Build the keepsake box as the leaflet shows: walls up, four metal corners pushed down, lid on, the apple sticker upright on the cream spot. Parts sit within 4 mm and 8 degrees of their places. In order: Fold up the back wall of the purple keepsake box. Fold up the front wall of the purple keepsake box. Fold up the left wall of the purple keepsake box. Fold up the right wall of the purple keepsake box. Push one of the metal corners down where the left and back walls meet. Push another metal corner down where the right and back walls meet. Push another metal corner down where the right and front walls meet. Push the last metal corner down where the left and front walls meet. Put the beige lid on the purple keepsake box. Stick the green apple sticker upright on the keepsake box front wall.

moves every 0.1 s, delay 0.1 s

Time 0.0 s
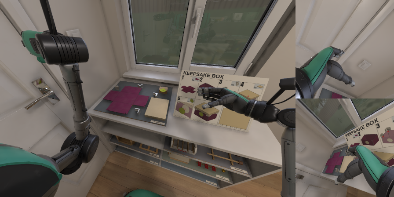C541 R554572330407527523526508596096t515488623i521606624m504606625r487607622l472604602e575606227 L424519346479521596597512519096t515512623i521394624m504394625r487393622l472396602e436593291

hold
L502499502500501501500
L511498511499505506500
L527498525497512513500
L548501540494520521500e488500497
L570510552492528528500e482499496
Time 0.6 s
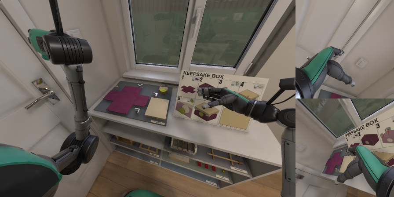C541 R554572330407527523526508596096t515488623i521606624m504606625r487607622l472604602e576606227 L428518351484521597597520512096t515512623i521394624m504394625r487393622l472396602e435593290

L591526558491536533500e479499494
L606549555489542533500e478500492
L612573543487546531500e476499491
L608593526485547526500e474498490
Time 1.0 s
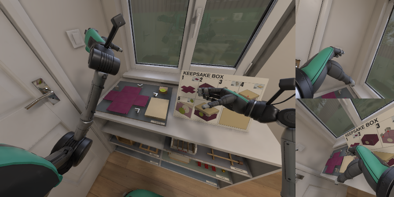C541 R554572330407527523526508596096t515488623i521606624m504606625r487607622l472604602e575606227 L463528372517533593576556466096t515512623i521394624m504394625r487393622l472396602e428592289

L595606508484545520500e474498490
L576608493483540514500e475496490
L555601483484534509500e478496491
L536583479486527504500e481495492
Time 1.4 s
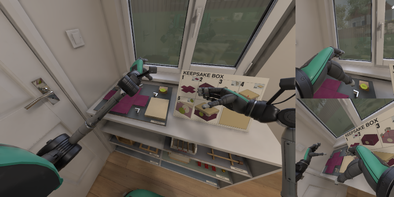C541 R554572330407527523526508596096t515488623i521606624m504606625r487607622l472604602e575606227 L503569376550560562523559423096t515512623i521394624m504394625r487393622l472396602e419592285

L521563480488519502500e485496494
L511539486492511500500e490496497
L505518493496505500500e495498499
L501505498
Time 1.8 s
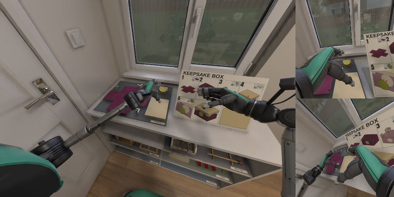C541 R554572330407527523526508596096t515488623i521606624m504606625r487607622l472604602e576606227 L514596368561570535498546411096t515512623i521394624m504394625r487393622l472396602e414590283

hold
hold
hold
Lt502499500i500499499
Lt527482502i501494497m500494499r500498500
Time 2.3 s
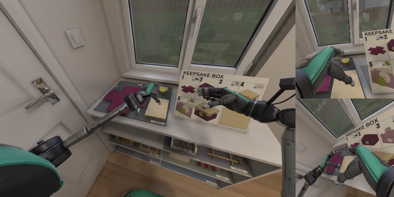C541 R554572330407527523526508596096t515488623i521606624m504606625r487607622l472604602e576606227 L514597367562571534497545411096t515512623i521394624m504394625r487393622l472396602e413590283

Lt554452492i503477488m500480496r499489496l498497498
Lt556425473i504470481m500466488r497476488l495493495
Lt524412456i504474480m500467484r496472483l491486489
Lt488429459m500480486l490484486
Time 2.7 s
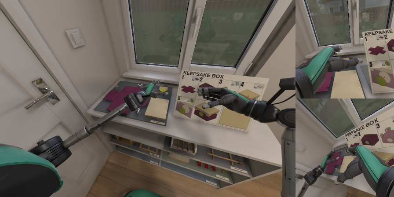C541 R554572330407527523526508596096t515488623i521606624m504606625r487607622l472604602e575606227 L514597367562571534497545411071t578453608i524368609m504365618r486375614l469393600e413590283

Lm501490491r498490492l493489489
Lt488487492i500500501m501494494r499495495l497496495
Lt495502503i495517515m500512509r500502501l499500499
Lt495517511i491549527m499557521r501531516l501514510
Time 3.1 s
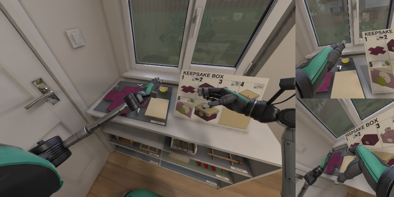C541 R554572330407527523526508596096t515488623i521606624m504606625r487607622l472604602e575606227 L514597367562571534497545411029t561399575i526361602m505350605r483360602l461381590e413590283

Lt485531513i491576522m500595496r504580508l508552512
Lt474541504i496572508m502585462r507592468l515574485
Lt470538495m503545450r506562448l514560458
Lt479526493i502520496r503519458l512524460
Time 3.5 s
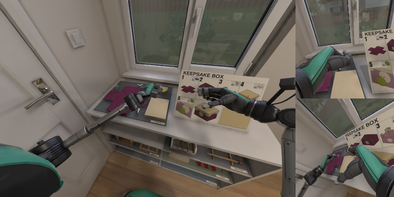C541 R554572330407527523526508596096t515488623i521606624m504606625r487607622l472604602e575606227 L514597367562571534497545411000t539434587i516441627m505452594r489454594l470452592e413590283

Lt489513496i501505499
Lt495504497i501503499l501501494
Rt502501500i500502499 Lt498502499l500499496
Rt527518502i501506497m500506499r500502499 Lt499501499
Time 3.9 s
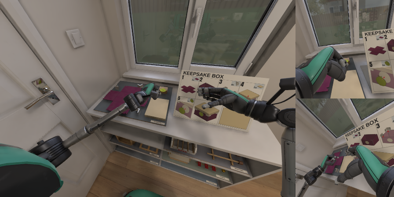C541 R554572330407527523526508596096t515488623i521606624m504606625r487607622l472604602e575606227 L514597367562571534497545411000t523455583i517451625m506456575r490460566l478462562e413590283

Rt554548492i503523487m500520496r499511496l498503498 Lt499501498
Rt556575473i505533479m500534488r497525488l495507495 Lt499500498
Rt524587456i505532475m500533484r496528484l491514489
Rt488571459i503520481m501520486l490516486 Lt499499499
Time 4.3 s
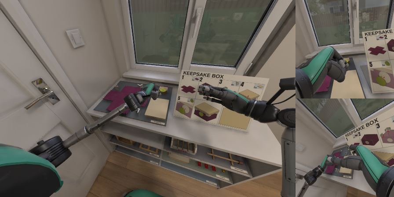C541 R554572330407527523526508596070t577547608i525630610m504635618r485626614l469607600e575606227 L514597367562571534497545411000t522457581i518454624m506456575r490460566l478461560e413590283

Ri501508492m501510491r498510492l493511489
Rt488513492i499500500m500506494r499506495l497505494
Rt495498504i495484514m499489509r500498501
Rt495483511i491452528m499443520r501462518l501486510
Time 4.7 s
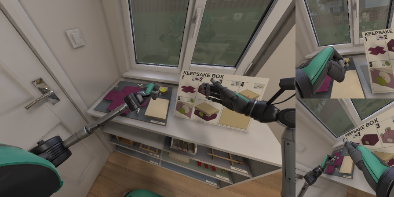C541 R554572330407527523526508596029t560601576i526640601m504650605r483642602l461620589e575606227 L514597367562571534497545411000t521456580i518454624m506456575r490460566l478461560e413590283

Rt485469512i493423523m501405496r505416505l508446513
Rt474459504i496427509m502414462r506411469l515424487
Rt471462495m502455450r505444446l513439458
Rt480473493m501488470l512476460
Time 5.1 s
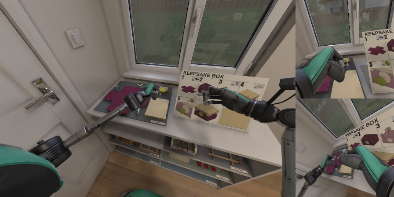C541 R554572330407527523526508596000t538566587i517559627m505548594r489547594l470548592e575606227 L514597367562571534497545411000t521456580i518454624m506456575r490460566l478461560e413590283

Rt489486495r501498484
Rt496496498i501496499m500500498l501500494
Rt497497498m500500499l500501496 B501500502
Rt498498499i500499500 B506500510
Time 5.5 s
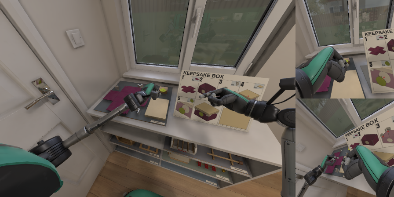C541 R554572330407527523526508596000t523546581i517549625m506544575r490540567l478538562e575606227 L514597367562571534497545411000t521456580i518454624m506456575r490460566l478461560e413590283

B513501524
B521502539
B528504552
B534504563
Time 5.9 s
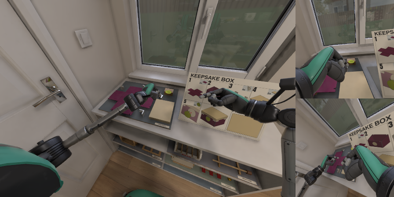C541 R554572330407527523526508596000t521544580i517548625m506544574r490540567l478539560e575606225 L514597367562571534497546411000t521456580i518454624m506456575r490460566l478461560e414590283

B538505572
B540505577
B541506578
B540506576
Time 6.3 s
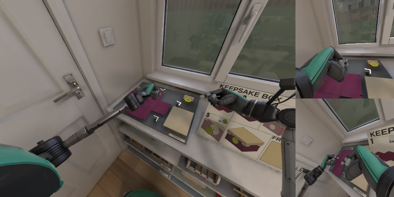C541 R554572330407527523526508596000t521544580i517548625m506544574r490540567l478539560e575606223 L514597367562571534497545411000t521456580i518454624m506456575r490460566l478461560e414590283

B538506571
B534504563
B528503552
B521502540
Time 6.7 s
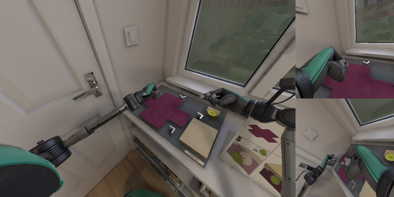C541 R554572330407527523526508596000t521544580i517548625m506544574r490540567l478539560e575606223 L514597367562571534497545411000t521456580i518454624m506456575r490460566l478461560e414590282

B513502525
hold
hold
hold
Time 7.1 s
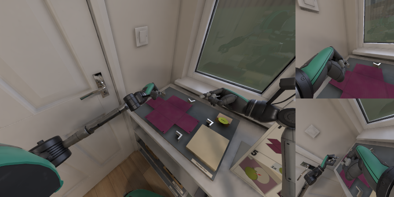C541 R554572330407527523526508596000t521544580i517548625m506544574r490540567l478539560e576606227 L514597367562571534497545411000t521456580i518454624m506456575r490460566l478461560e413590282

hold
hold
hold
hold
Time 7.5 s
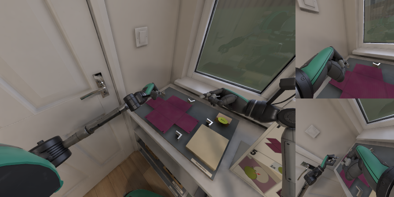C541 R554572330407527523526508596000t521544580i517548625m506544574r490540567l478539560e575606227 L514597367562571534497545411000t521456580i518454624m506456575r490460566l478461560e413590283

L500499499
hold
hold
hold
R500504500e505502498 L500504500e505511495
